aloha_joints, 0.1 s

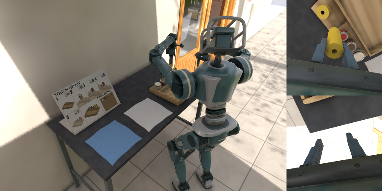R joints 78 52 -72 104 -95 100 -65, 457 -246 140, 0 0 -100, 91 42 0, 53. L joints 100 7 -91 61 98 -95 121, 544 11 202, 0 0 -100, -91 41 0, 33. Torso joints 375. Base. Camera -801 798 1014, 74 -30 -60, -38 -93 -1
[1.739, 0.116, -1.584, 1.071, 1.714, -1.651, 2.108, 0.30, 1.367, 0.905, -1.250, 1.810, -1.654, 1.752, -1.127, 0.48, 0.375, 0.000, 0.000, 0.000]

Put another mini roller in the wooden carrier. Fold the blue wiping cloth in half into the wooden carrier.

[1.729, 0.109, -1.586, 1.073, 1.708, -1.643, 2.115, 0.25, 1.367, 0.904, -1.250, 1.809, -1.655, 1.752, -1.128, 0.48, 0.375, 0.000, 0.000, 0.000]
